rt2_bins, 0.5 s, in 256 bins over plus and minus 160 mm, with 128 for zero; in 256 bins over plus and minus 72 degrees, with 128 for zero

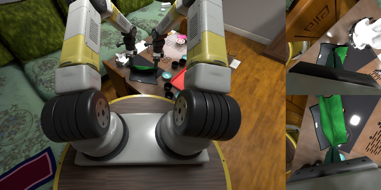R 666 -108 724, -1 0 -100, 99 -16 -1, 4. L 696 73 723, 0 0 -100, 99 -16 0, 5. Camera -61 -1 1391, 58 -1 -82, -1 -100 0

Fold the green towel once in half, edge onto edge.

0 109 130 95 128 128 133 244 101 131 90 128 128 134 242
